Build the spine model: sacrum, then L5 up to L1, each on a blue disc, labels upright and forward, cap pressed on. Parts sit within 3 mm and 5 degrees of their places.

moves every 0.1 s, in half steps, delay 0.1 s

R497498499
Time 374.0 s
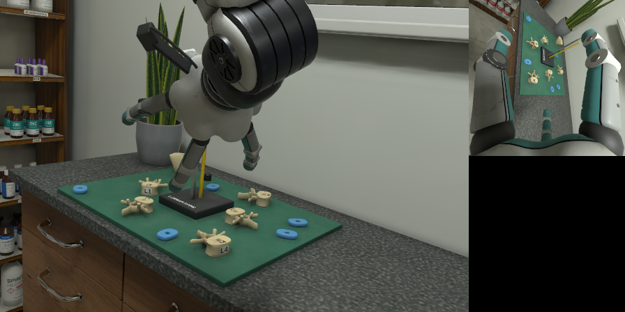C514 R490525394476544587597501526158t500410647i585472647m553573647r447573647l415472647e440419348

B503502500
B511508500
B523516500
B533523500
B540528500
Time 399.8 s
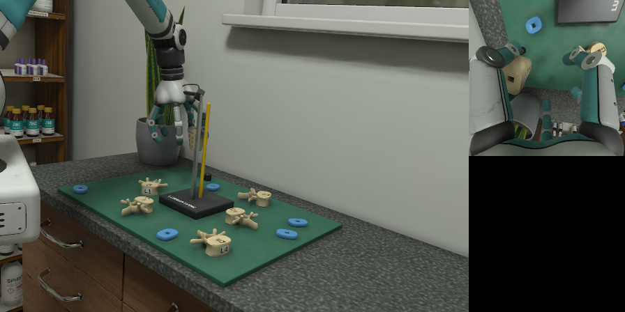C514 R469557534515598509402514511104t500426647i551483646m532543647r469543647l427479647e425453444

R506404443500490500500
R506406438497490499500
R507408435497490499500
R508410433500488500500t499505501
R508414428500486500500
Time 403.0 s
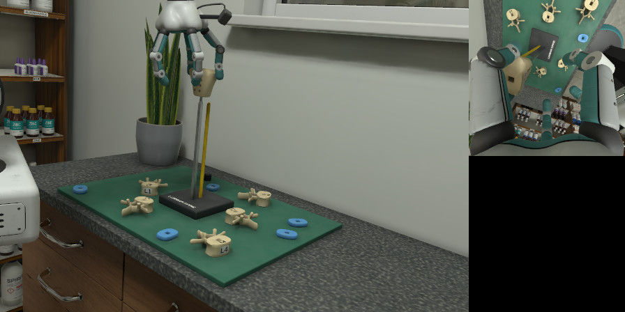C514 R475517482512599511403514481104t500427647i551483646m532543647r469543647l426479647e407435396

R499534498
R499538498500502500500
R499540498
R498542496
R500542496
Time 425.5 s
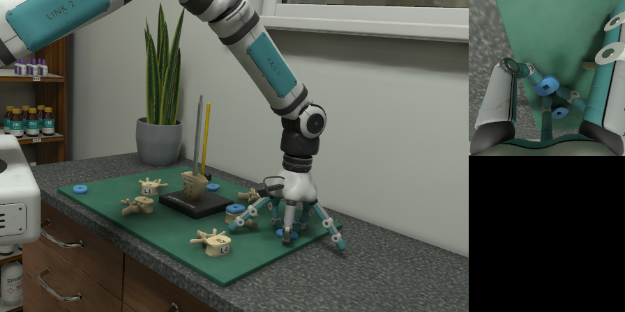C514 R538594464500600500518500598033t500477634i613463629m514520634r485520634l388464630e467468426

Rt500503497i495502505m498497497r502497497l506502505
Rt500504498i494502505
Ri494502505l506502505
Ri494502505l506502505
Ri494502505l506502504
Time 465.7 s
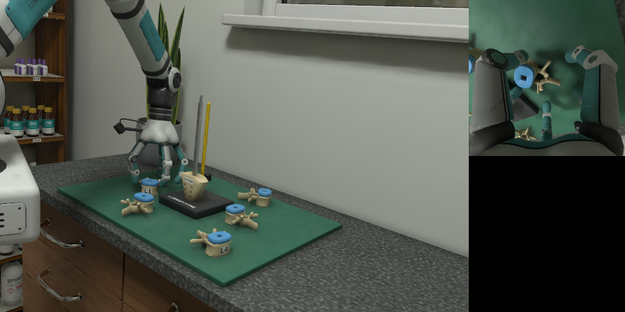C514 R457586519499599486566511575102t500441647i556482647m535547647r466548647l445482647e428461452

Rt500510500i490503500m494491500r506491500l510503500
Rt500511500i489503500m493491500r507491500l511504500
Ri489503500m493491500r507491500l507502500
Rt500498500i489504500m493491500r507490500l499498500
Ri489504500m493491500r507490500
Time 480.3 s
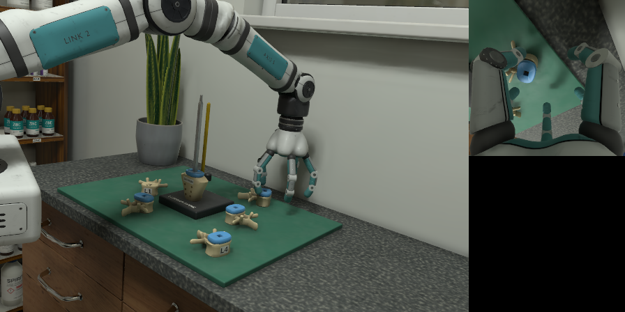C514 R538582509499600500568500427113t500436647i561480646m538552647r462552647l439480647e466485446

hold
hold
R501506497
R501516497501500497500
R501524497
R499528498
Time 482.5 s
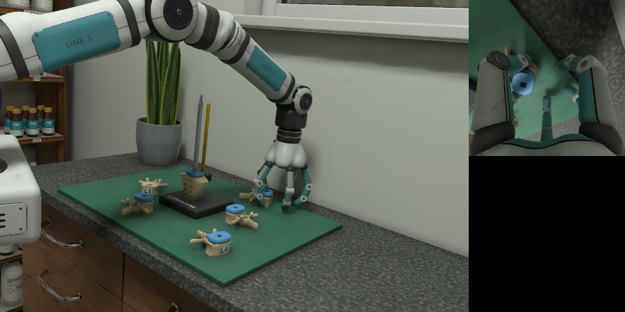C514 R539589509501600500568500427075t500449647i540487646m525534646r475534646l449486647e467488447

Rt500505499l509498499
Rl509496499
Rt500505499
hold
R498494496
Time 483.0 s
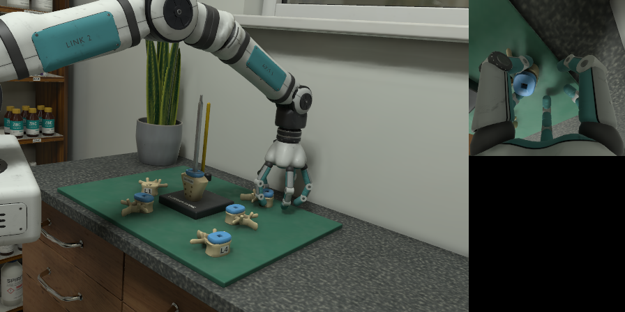C514 R539589509501600500568500427071t500451646i538487645m524533645r476533645l450489647e467488447

R498488496500498500500
R499474498
R499460498500496500500
R495444496500486500500
R495434494501474502500
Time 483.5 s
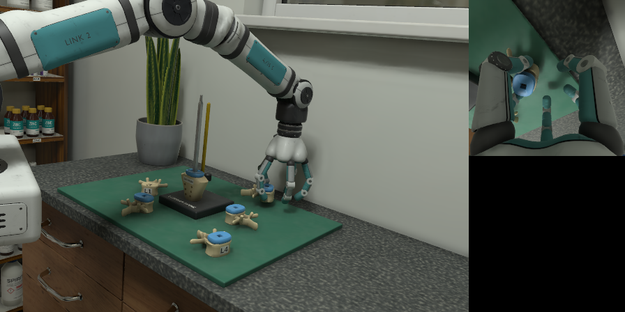C514 R539583509501600500571499429071t500451646i538487645m524533645r476533645l450489647e465484445

R493430495501460502500
R490432494500448500500l509495499
R485436492500440500500
R484438490500436500500
R481440490500434500500
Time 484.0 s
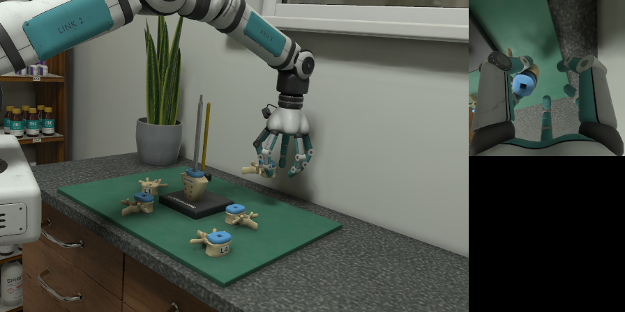C514 R536567508500600500592500462071t500451646i538487645m524533645r476533645l450489647e462476443

R479440491498434501500
R477442490499434503500
R474446489499434503500
R470446486500434500500
R469446484500434500500
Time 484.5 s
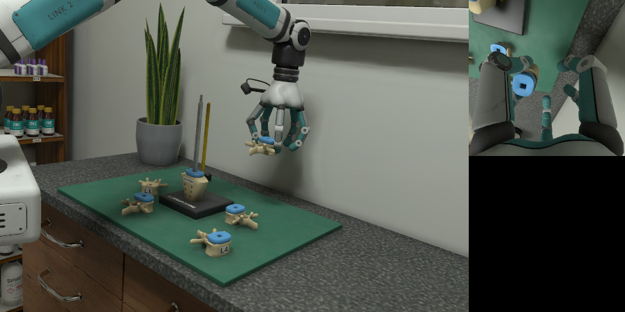C514 R531551506499600500597501523071t500451646i538487645m524533645r476533645l450489647e456467439

R468448485500434500500
R468450485500434500500
R465452485498434501500
R464454483498436501500
R462456484500436500500
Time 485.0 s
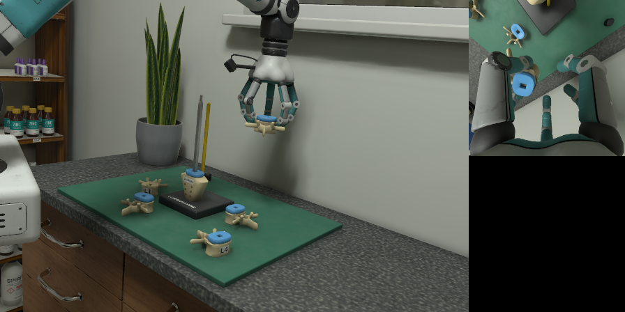C514 R522538502500600500565500576071t500451646i538487645m524533645r476533645l450489647e448457434

R461458482500434500500
R459458483498434501500
R459460483498434501500
R459464483500434500500
R459466483500434500500
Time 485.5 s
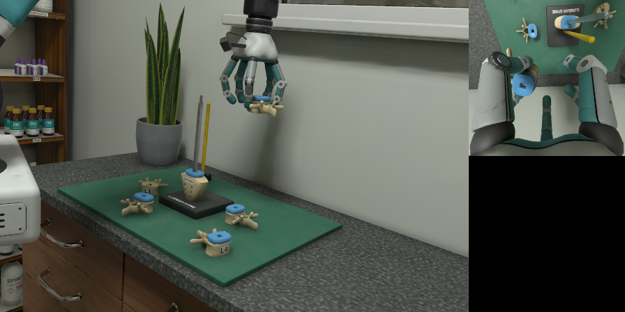C514 R511527499500600499509501600071t500451646i538487645m524533645r476533645l450489647e440449428

R459468481500434500500
R459472481500434500500
R459474481500434500500
R459476483500434500500
R459478483500434500500
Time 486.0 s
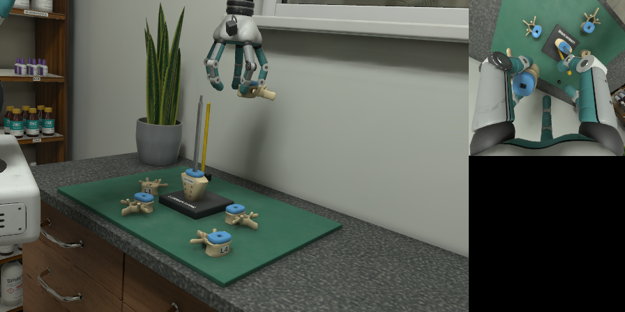C514 R500519494501600500448501586071t500451646i538487645m524533645r476533645l450489647e430443420

R461482482500434500500
R461484482500436500500
R461486482500436500500
R462490484500434500500
R465494485500434500500
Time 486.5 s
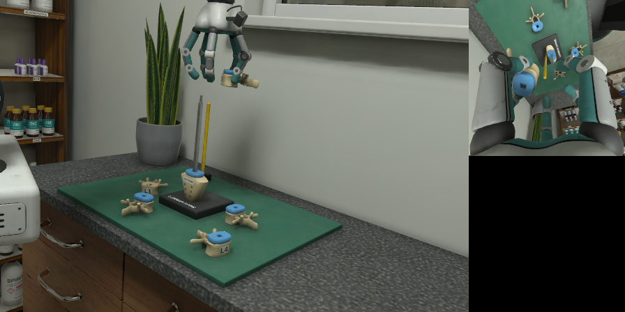C514 R490515490501600501408501540071t500451646i538487645m524533645r476533645l450489647e423439413

R465500485500440500500
R467504484500448500500
R469510484500460500500
R476512488500472500500
R485512492500484500500
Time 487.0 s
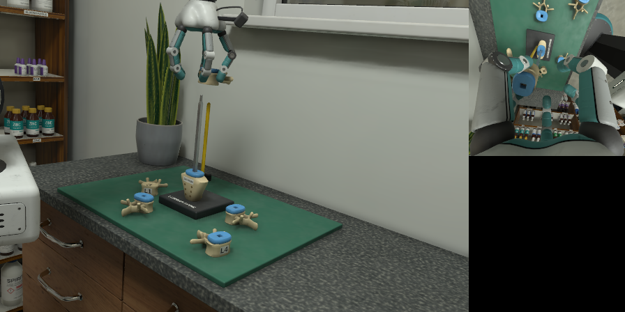C514 R481516487501600501401501488071t500451646i538487645m524533645r476533645l450489647e417437408

R493510495
hold
hold
R500498496502500499500
hold
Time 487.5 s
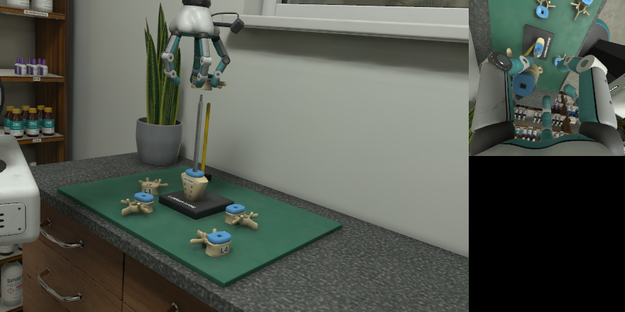C514 R479519486501600501402501481071t500451646i538487645m524533645r476533645l450489647e416436407

hold
R499500498
R499504498502500499500
R500506496503500496500
R500508496503500496500
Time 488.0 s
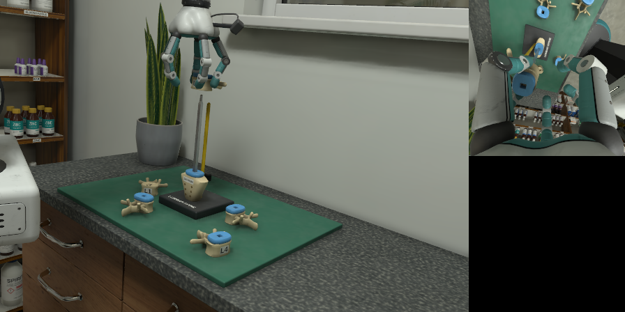C514 R479520486502600502402502481071t500451646i538487645m524533645r476533645l450489647e415436406

R500506496504500498500
R500504496504500498500
hold
hold
R499498498
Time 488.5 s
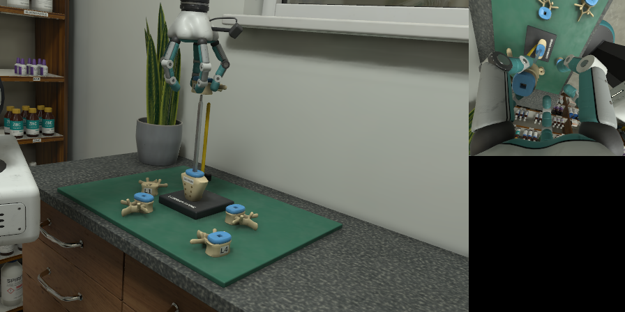C514 R479521486503600504402504481071t500451646i538487645m524533645r476533645l450489647e415436405

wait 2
R500500496
R500504496
R499508498500498500500
R499512498
R498516496
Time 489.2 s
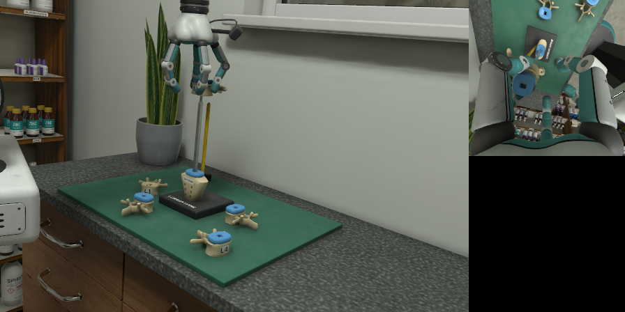C514 R479523486503600504402504481071t500451646i538487645m524533645r476533645l450489647e415436406

R500520496
R501526497
R498530496502500499500
R498532496
R498532496503500496500
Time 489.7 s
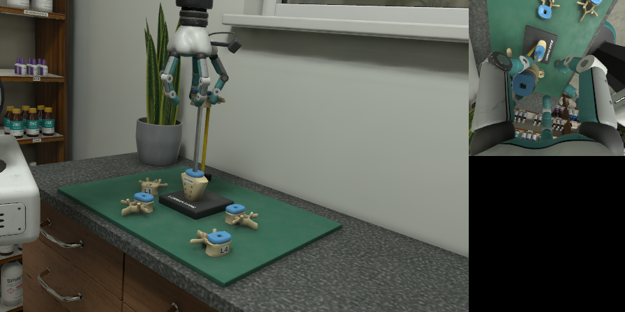C514 R479529486503600504402504480071t500451646i538487645m524533645r476533645l450489647e416437407

R500536496507500492500
R498538496512500489500
R497540495516500487500
R497542495517500484500
R499544494518500484500
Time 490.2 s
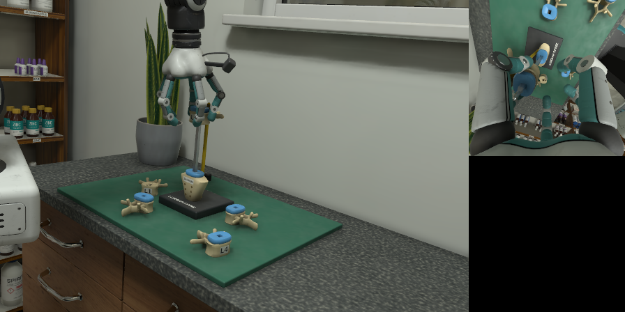C514 R479540486511599512403513481071t500451646i538487645m524533645r476533645l450489647e415436406

R500544496518500484500
R498548496514500488500
R498550496511498490500
R500556496
R500558496503500496500
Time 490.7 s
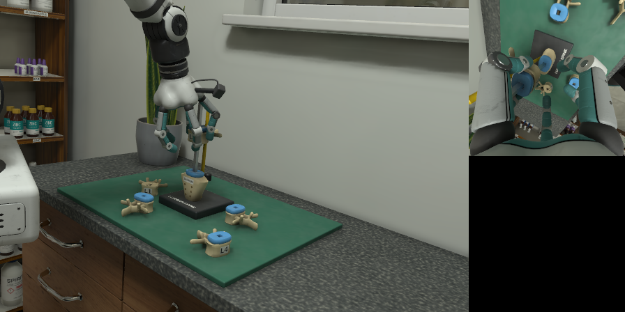C514 R479553486523594526405527483071t500451646i538487645m524533645r476533645l450488647e414436404

R498558496
R498552496
R501538497
R501526497
R498514496
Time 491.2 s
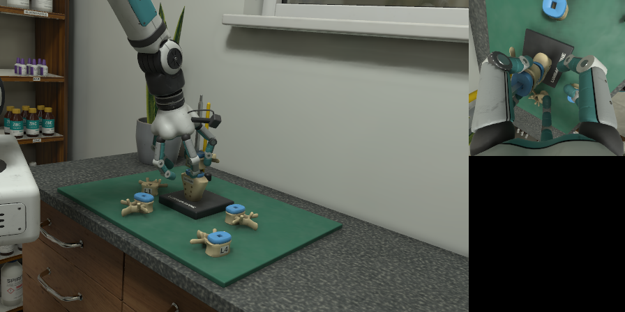C514 R479568486524593526406529483071t500451646i538487645m524533645r476533645l450488647e420438412

R498506496
R500502496
hold
hold
Rt500504499l507499499
Rt500501500l502499500
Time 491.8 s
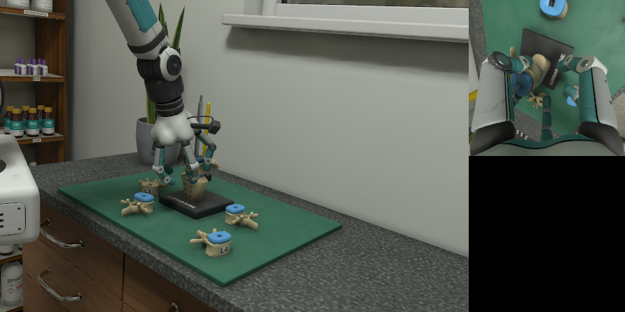C514 R479570486524593527406529483071t500451646i538487645m524533645r476533645l450488647e421438413

R499500498t500499500l500499500
Ri501500500m501501500r499501500l500499500
Rt500499500i502499500l499499500
Rt500499500m501502500r499502500
Rt500497500i504499500m502503500r498503500l497498500
Rt500493500i509497501m506508501r494508501l494495500
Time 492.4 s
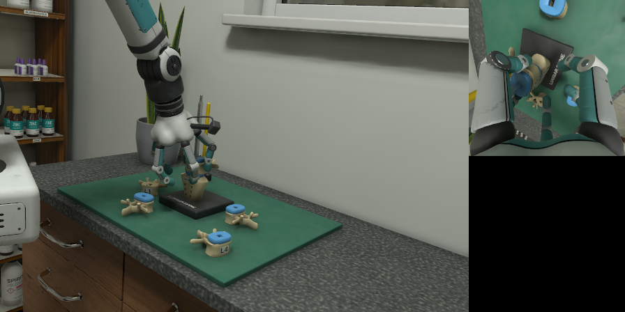C514 R479570486524593527406529483074t500449646i540487645m525534645r475534645l448488646e421438413

Rt500490500i514496501m509512501r491512501l491493500
Rt500489500i516495501m510514501r490514501l491494500
Rt500492500i513496500m508511500r492511500l493496500
Rt500496500i508497500m505507500r495507500l497498500
Rt500499500i504499500l500499500
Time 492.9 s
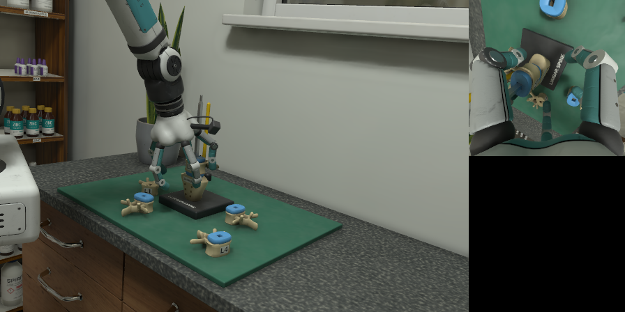C514 R479570486524593527406529483107t500436646i557481646m536549647r464549647l438481647e421438413

Rt500501500
Rl502500500
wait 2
R497496495
R491496491
R484492482
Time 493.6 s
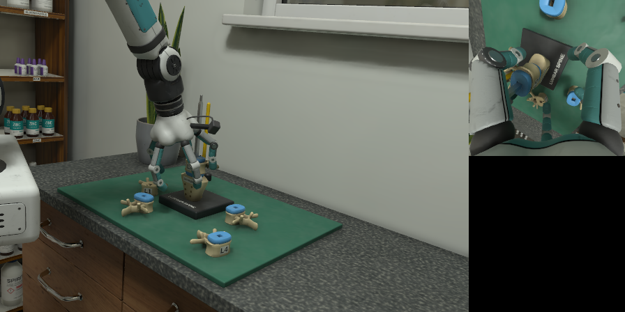C514 R478570486524593527406529483112t500436646i561480646m538552647r462552647l438480647e420438413

R476486472501502502500t500501500i499500500m499499500r501499500l502500500
R474478459502510504500t500503500i495502500m497497500r503496500l504501500
R475476452504520507500t500507500i490503500m494492500r506492500l510503500
R482474448508534511500t500500501i499500500m499499500r501499500l501501500
R491476448510548515500t500498500i503499500m502502500r498503500
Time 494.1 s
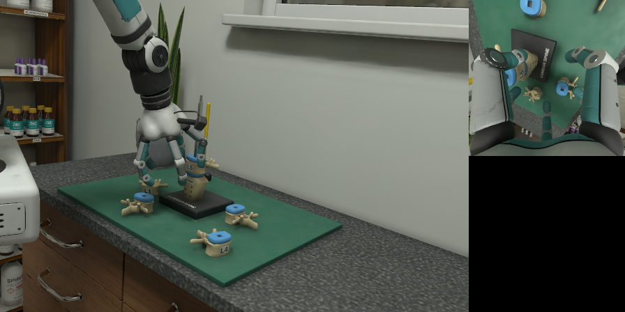C514 R473566477523594526403526495101t500440647i555482646m534547647r466547647l444482647e414436404

R500480453512562519500r497504500l496499500
R507482458513570520500i503499500
R510486459515574519500
R512486458516576518500
R512488458516574518500
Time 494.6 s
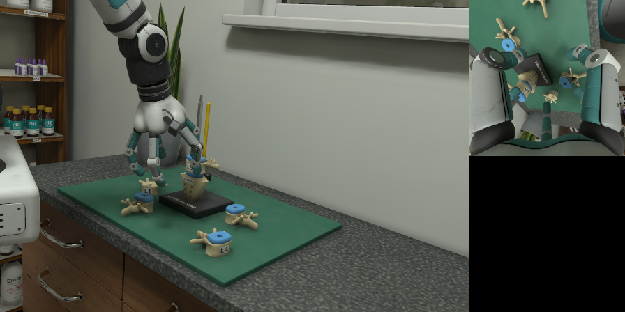C514 R473561465523594524417506555109t500437646i559481646m537550647r463550647l441481647e407435395

R514490459517574516500
R517492459518574513500
R520494460518574513500
R520496460518576513500
R523498461519576515500
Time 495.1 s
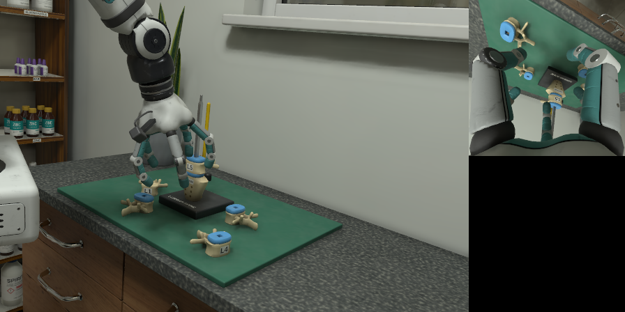C514 R478559454526594523473484595109t500437646i559481646m537550647r463550647l441481647e402435390

R523500463519574515500
R524500465519574515500
R524502465521574514500
R527504466521574514500
R528506467519574515500
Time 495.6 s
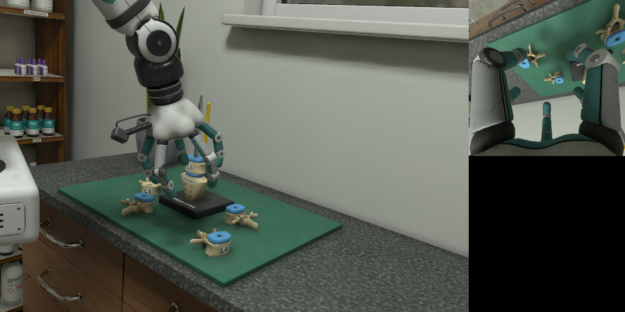C514 R485559445529593522543467584109t500437646i559481646m537550647r463550647l441481647e400435390

R526506468519574515500
R527508470521574514500
R528510472521574514500
R527512474519574515500
R526512475516574517500
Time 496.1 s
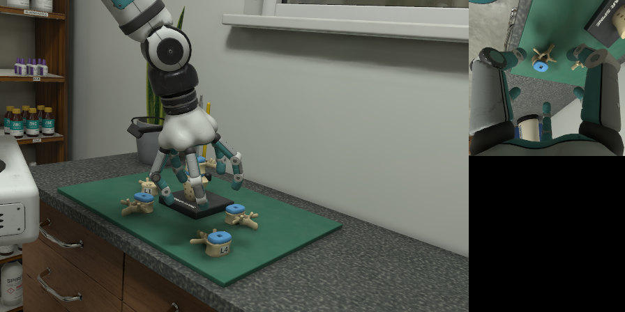C514 R492562437530594519590466528109t500437646i559481646m537550647r463550647l441481647e404435393

R526514477515574519500
R527516479514574522500
R527518482510574524500
R526518484508574523500
R525518487506576524500
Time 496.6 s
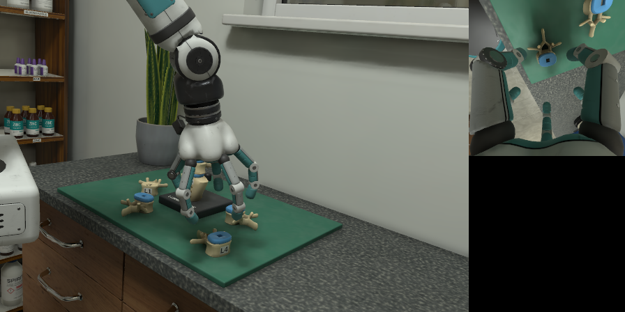C514 R499566432521597512590486459109t500437646i559481646m537550647r463550647l441481647e415435397

R523520488503576523500
R520522492501576520500
R519524493500576518500
R518526495498572517500
R517530498496564513500
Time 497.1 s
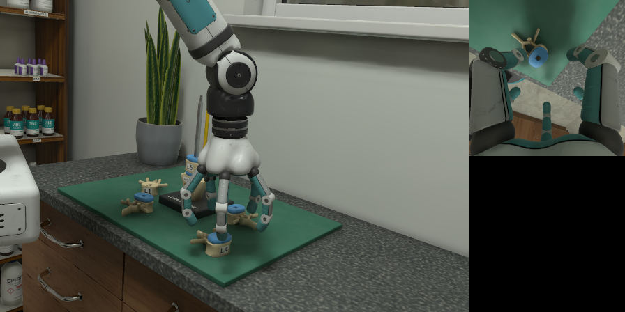C514 R505573429507600504542501409109t500437646i559481646m537550647r463550647l441481647e430439402

R514532502497550508500
R510530502498534505500
R506524499499518503500
R504516498500508500500
R499508498500502500500
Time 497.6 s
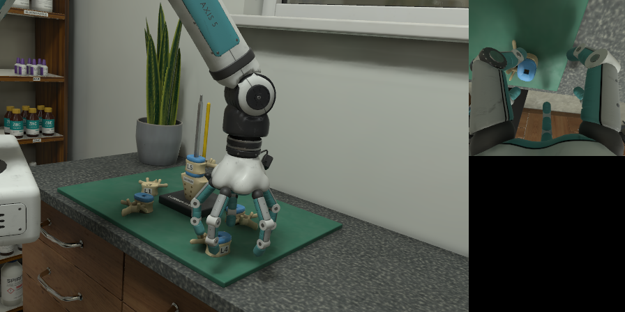C514 R508581430500600500508500400109t500437646i559481646m537550647r463550647l441481647e442444406

hold
hold
hold
R500506500
R500516500
R500524500
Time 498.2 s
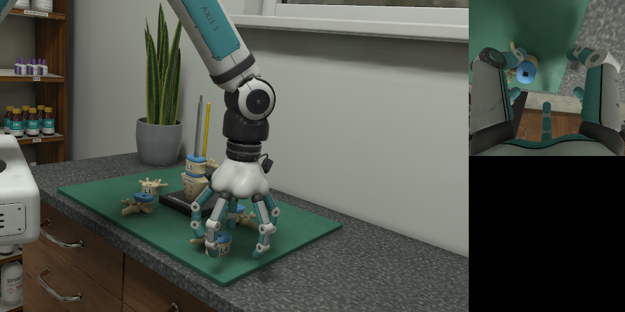C514 R508583430500600500508500400109t500437646i559481646m537550647r463550647l441481647e443444407

R500528500
R497522499
R497514499
hold
R499500498
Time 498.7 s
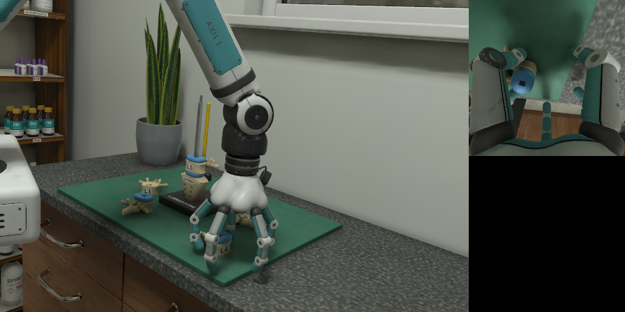C514 R508589430500600500508500400109t500437646i559481646m537550647r463550647l441481647e447447408

Rt500502500i498501500m499499500r501499500l502500500
Rt500506500i495502500m497496500r503496500l505501500
Rt500509500i492503500m495493500r505493500l508503500
Rt500510500i490503500m493492500r506491500l510503500
Rt500511500i489503500m493491500r507491500l511504500
Rt500511500i489504500m493491500r507491500l511504500
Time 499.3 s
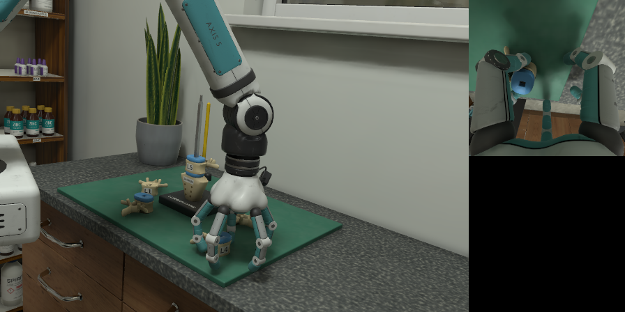C514 R508589430500600500508500400090t500447647i550484646m531543647r469543647l449484647e447447408

Rt500498500i489504500m493490500r507491500l499499500
Ri489504500m493490500r507491500
Rt500505499i498500499m499498499r501498499l507498499
Rt500509499i500500499m500499499r500499499l510501499
Rt500509499i500500499m500500499r500500499l511502499
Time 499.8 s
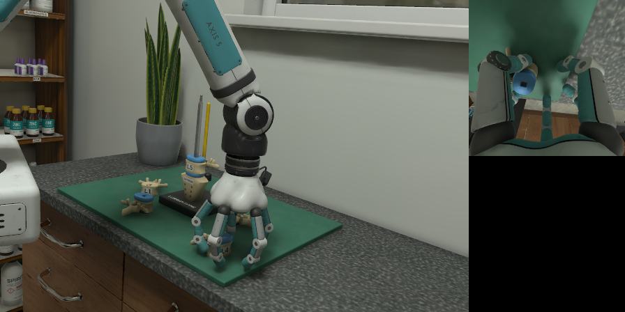C514 R508589430500600500508500400071t500450647i538488646m523532646r476533646l451486647e447447408

Rr501499499
Rl510498498
Rl509496499
hold
hold
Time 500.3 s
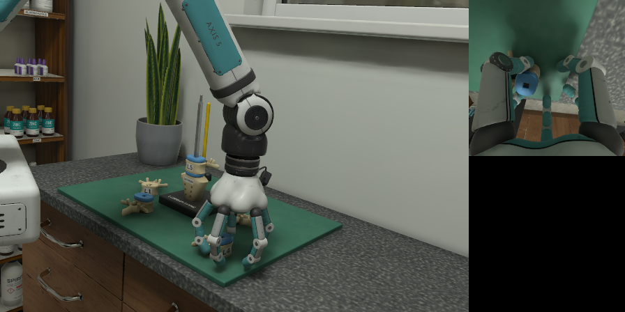C514 R508589430500600500508500400069t500452647i538488645m523532646r477532645l453490647e447447408

R499494498
R499488498
R497476499t500506499l509495499
R496462505500496500500
R492448511500486500500
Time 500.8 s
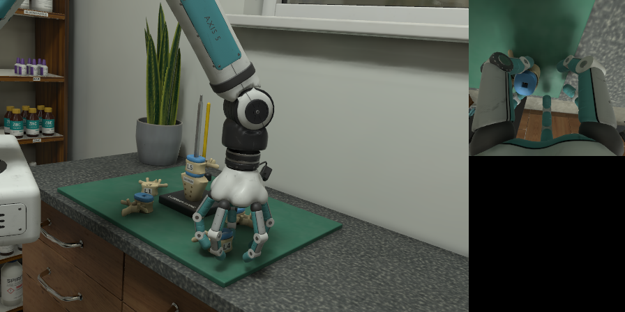C514 R508585430500600500508500400068t500452647i538488645m523532646r477532645l453490647e446446408

R489438517501472502500
R485432524501456502500
R484432529500442500500
R483436532500430500500
R483440532501426502500
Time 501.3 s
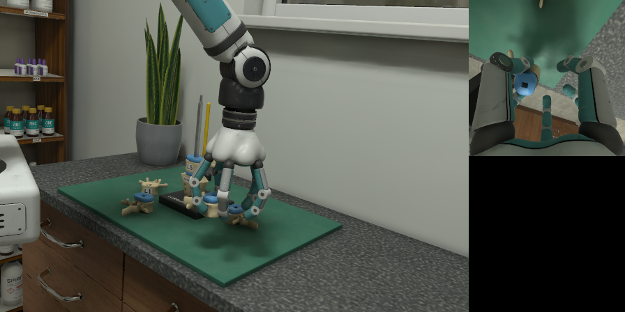C514 R504568437500600500546500411068t500452647i538488645m523532646r477532645l453490647e434441406

R483442532501424502500
R481444533501424502500
R481444533500424500500
R482444534500424500500
R480446535501424502500
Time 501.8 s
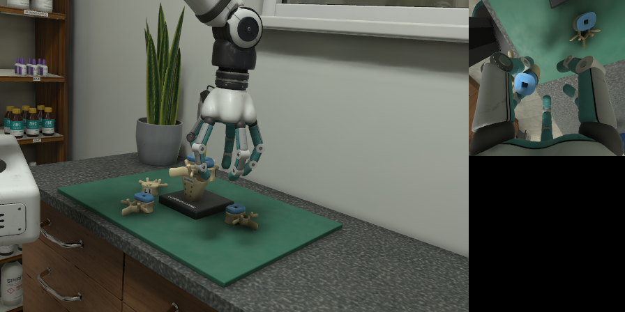C514 R500553446500600500593500463068t500452647i538488645m523532646r477532645l453490647e424438404

R480448535501424502500
R480450535501424502500
R480452535501424502500
R480454535500424500500
R479454533500424500500
